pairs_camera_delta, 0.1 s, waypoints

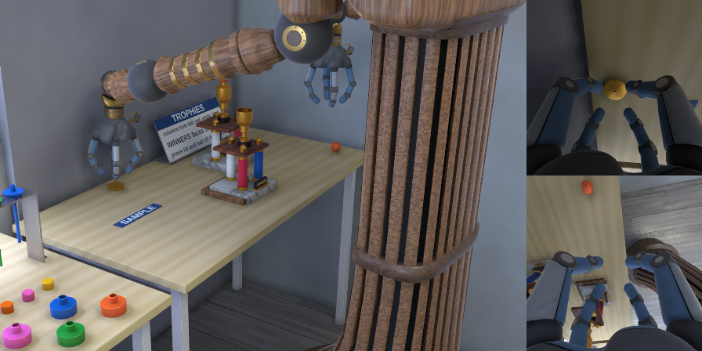R 219 -256 2282, -2 93 37, 8 37 -92, 63, tips 0 -41 179, 41 0 179, 1 41 179, -41 0 179. L -473 -20 2203, -7 92 39, 96 -4 26, 62, tips 0 41 179, 41 0 179, 0 -41 179, -41 0 179. Base. Camera 874, 2 -93 -37

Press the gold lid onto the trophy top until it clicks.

R: position x=+0 y=+0 z=-1 rotation rx=+0.1 ry=+0.0 rz=+0.0 grip=-1 thumb thumb_x=+0 thumb_y=+0 thumb_z=+0 index index_x=+0 index_y=+0 index_z=+0 middle middle_x=+0 middle_y=+0 middle_z=+0 ring ring_x=+0 ring_y=+0 ring_z=+0 | L: position x=-2 y=+8 z=+3 rotation rx=+0.6 ry=-0.3 rz=+0.4 grip=-1 thumb thumb_x=+0 thumb_y=+0 thumb_z=+0 index index_x=+1 index_y=+0 index_z=+0 middle middle_x=+0 middle_y=-1 middle_z=+0 ring ring_x=-1 ring_y=+0 ring_z=+0 | base forward=-1 left=-1 turn_left=+0.0
